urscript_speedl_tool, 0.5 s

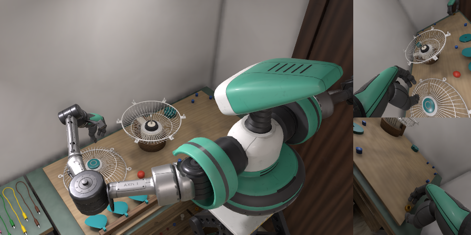R 455 1120 1182, -1 100 -1, -86 0 52, 30, tips 15 24 124, 24 69 125, 6 69 125, -10 40 66, -21 39 60. L -279 925 909, 0 100 -1, -35 -1 -94, 26, tips 15 -26 124, 24 -67 125, 6 -67 125, -10 -40 66, -21 -39 59. Base. Camera 1159, 2 67 75, 100 -4 0

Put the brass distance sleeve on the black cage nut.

speedl(in_tool([0.000, 0.000, 0.025, 0.00, 0.00, 0.00]), a=5) # right
rq_move(175) # right
set_thumb([0.000, 0.000, 0.000]) # right
set_index([0.000, 0.000, 0.000]) # right
set_middle([0.000, 0.000, 0.000]) # right
set_ring([0.000, 0.000, 0.000]) # right
set_little([0.000, 0.000, 0.000]) # right
speedl(in_tool([0.000, 0.000, 0.000, 0.00, 0.00, 0.00]), a=5) # left
rq_move(185) # left
set_thumb([0.000, 0.000, 0.000]) # left
set_index([0.000, 0.000, 0.000]) # left
set_middle([0.000, 0.000, 0.000]) # left
set_ring([0.000, 0.000, 0.000]) # left
set_little([0.000, 0.000, 0.000]) # left
set_base([0.000, 0.000, 0.000])
